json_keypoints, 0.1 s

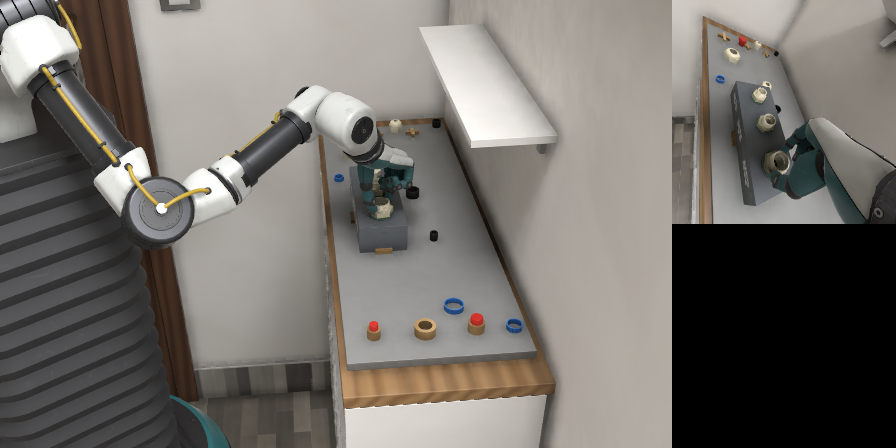R 487 -394 94, 0 -1 -100, 96 28 0, 16, tips 15 25 124, 15 70 126, 7 43 74, -10 40 66, -22 39 60. Base. Camera -231 -1314 796, 47 70 -54, 81 -58 -3
{"arm": {"points": [487.3, -392.6, 213.8, 470.1, -399.3, 93.8, 504.7, -389.1, 93.7], "thumb": [15.0, 25.4, 124.0], "index": [15.0, 69.8, 125.5], "middle": [6.6, 43.1, 74.2], "ring": [-9.9, 40.2, 65.9], "little": [-21.6, 38.7, 59.7]}, "base": [0.0, 0.0, 0.000]}

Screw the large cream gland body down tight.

{"arm": {"points": [488.4, -393.9, 214.1, 478.9, -396.4, 94.0, 498.2, -391.0, 94.1], "thumb": [15.9, 32.3, 123.0], "index": [16.6, 60.4, 123.5], "middle": [6.6, 43.1, 72.2], "ring": [-9.7, 40.2, 64.6], "little": [-20.6, 38.7, 57.6]}, "base": [0.2, 0.1, 0.000]}
